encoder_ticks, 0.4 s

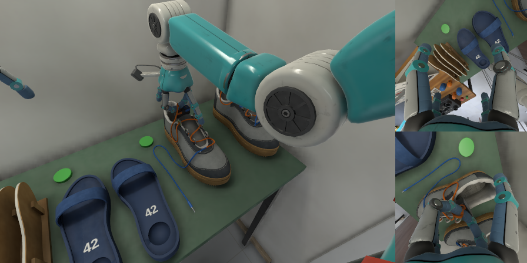R joints 33 0 7 69 -1 -100 79, 507 -247 145, 1 0 -100, 25 -97 0, 1, tips 0 -7 111, 76 0 122, 0 8 111, -81 0 120. L joints 74 30 -69 84 -101 89 -23, 479 89 313, 0 0 -100, 0 -100 0, 126, tips 0 73 123, 73 0 123, 0 -73 123, -73 0 123. Torso joints 665. Base. Head -36 44. Camera 141 -48 463, 58 -42 -70, -59 -81 0
2420,2045,2124,2838,2033,911,2946,1,0,-7,111,76,0,122,0,8,111,-81,0,120,2886,2390,1264,3008,897,3063,1787,126,0,73,123,73,0,123,0,-73,123,-73,0,123,665,0,0,2048,1638,2553

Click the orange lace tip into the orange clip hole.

2422,2046,2127,2808,2036,933,2944,0,0,10,95,76,0,122,0,-17,85,-81,0,119,2888,2387,1264,3001,897,3063,1782,126,0,73,123,73,0,123,0,-73,123,-73,0,123,665,0,0,2048,1639,2554
